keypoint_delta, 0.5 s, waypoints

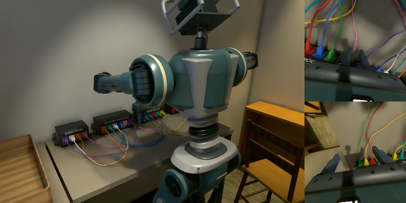R 288 471 1338, -1 100 0, -81 0 -58, 100. L -60 551 1171, 0 100 0, -68 0 -74, 24. Base. Camera 609, 0 34 94, 100 -1 0

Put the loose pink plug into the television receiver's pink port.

R500500500500500500500500500 L500547500500501500500501500 B500500500
